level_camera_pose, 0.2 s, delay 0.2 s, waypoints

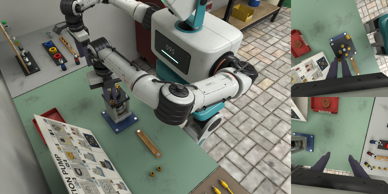R -307 623 785, 0 100 0, -60 0 80, 77. L -148 631 517, 0 100 0, 93 0 36, 14. Base. Camera 815, -1 76 65, 100 1 0
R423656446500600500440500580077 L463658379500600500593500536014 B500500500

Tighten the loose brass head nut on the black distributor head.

L463658379500600500584500446000
